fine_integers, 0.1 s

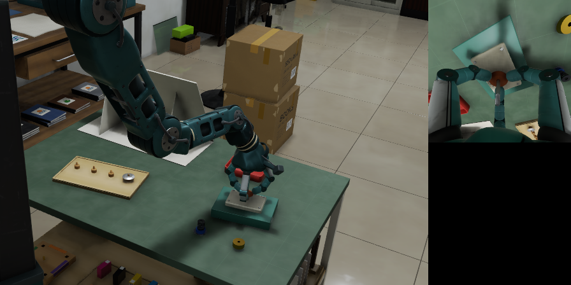R 559 78 59, 0 0 -100, -94 35 0, 29, tips 0 -25 136, 19 11 137, -19 11 137. Base. Camera -297 -812 871, 56 68 -47, 80 -60 7
55880,7813,5874,17960,-25770,71,2937,0,-2462,13628,1924,1111,13692,-1914,1105,13683,0,0,0

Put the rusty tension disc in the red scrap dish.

55916,7856,5969,17957,-25769,65,1295,0,-2329,13495,1572,939,13420,-1584,945,13402,2,0,-2
